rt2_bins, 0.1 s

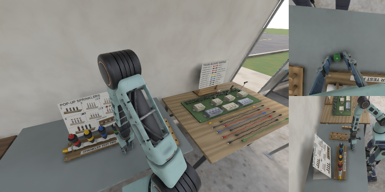R 334 111 25, 0 0 -100, -34 94 0, 47. Base. Camera 1 106 754, 74 -27 -62, -34 -94 0

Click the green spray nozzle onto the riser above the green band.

0 128 128 128 128 128 128 227 128 128 128
